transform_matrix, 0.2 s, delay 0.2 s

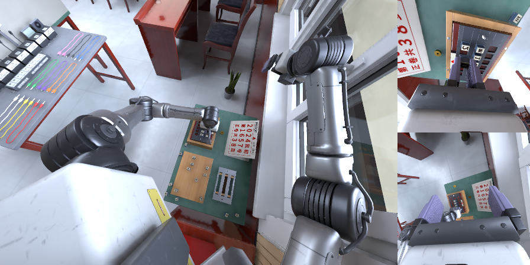R 633 206 518, 35 45 -82, 57 -80 -19, 94. L 406 274 148, 0 0 -100, -66 75 0, 16. Base. Head 57 68. Camera 191 48 874, 20 31 -93, 84 -54 0
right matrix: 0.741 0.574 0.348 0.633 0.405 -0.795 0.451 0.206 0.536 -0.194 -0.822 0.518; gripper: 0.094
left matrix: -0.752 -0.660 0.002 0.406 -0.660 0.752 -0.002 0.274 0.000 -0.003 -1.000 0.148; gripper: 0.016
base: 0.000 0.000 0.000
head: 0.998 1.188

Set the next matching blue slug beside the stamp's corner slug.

right matrix: 0.742 0.574 0.347 0.633 0.405 -0.795 0.451 0.206 0.534 -0.194 -0.823 0.518
left matrix: -0.751 -0.661 0.002 0.415 -0.661 0.751 -0.001 0.283 -0.001 -0.002 -1.000 0.115; gripper: 0.007
